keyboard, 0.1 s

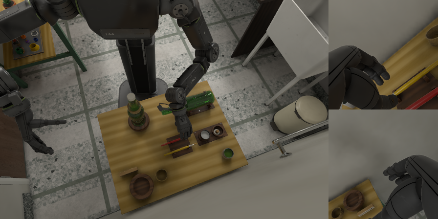R -314 576 133, 75 65 -8, -39 34 -85, 81, tips 13 -10 103, 18 89 104, 3 90 105, -11 90 102, -24 88 86. L 98 888 222, 7 97 -24, -33 25 91, 25, tips 13 -21 104, 18 -58 106, 3 -58 105, -10 -58 102, -23 -60 92. Base. Camera 998, 2 93 36, 100 -2 0

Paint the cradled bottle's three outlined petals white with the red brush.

L> a1 f1
